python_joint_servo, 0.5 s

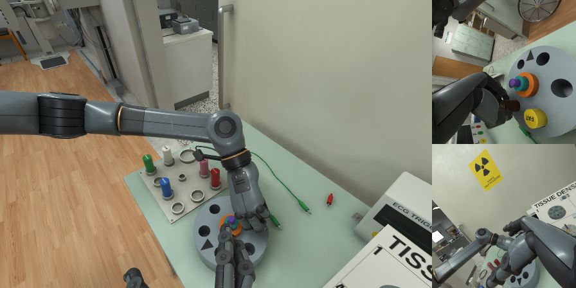R joints -5 36 4 120 -92 44 -151, 492 -121 280, 11 95 -29, 99 -9 11, 96, tips 17 -13 122, 29 106 123, 6 107 125, -18 107 121. L joints 60 23 -49 43 -80 62 67, 676 -26 88, 43 -18 -88, 42 91 2, 18, tips 17 -28 123, 25 -63 124, 6 -61 125, -14 -42 57. Torso joints 716. Base. Camera 489 -230 554, 29 68 -67, 91 -41 -2
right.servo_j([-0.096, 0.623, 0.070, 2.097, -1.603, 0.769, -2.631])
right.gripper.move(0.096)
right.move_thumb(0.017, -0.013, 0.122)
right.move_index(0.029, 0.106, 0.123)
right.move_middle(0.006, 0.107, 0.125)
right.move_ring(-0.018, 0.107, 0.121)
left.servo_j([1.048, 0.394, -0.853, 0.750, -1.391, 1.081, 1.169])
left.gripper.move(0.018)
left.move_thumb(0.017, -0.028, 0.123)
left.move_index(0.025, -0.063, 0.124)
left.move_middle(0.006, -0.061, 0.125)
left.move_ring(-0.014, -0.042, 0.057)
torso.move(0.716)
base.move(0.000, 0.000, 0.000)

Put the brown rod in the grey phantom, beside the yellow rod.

left.servo_j([1.034, 0.375, -0.857, 0.718, -1.388, 1.065, 1.135])
left.gripper.move(0.003)
left.move_thumb(0.020, -0.061, 0.109)
left.move_index(0.024, -0.047, 0.118)
left.move_middle(0.006, -0.041, 0.114)
left.move_ring(-0.013, -0.043, 0.056)
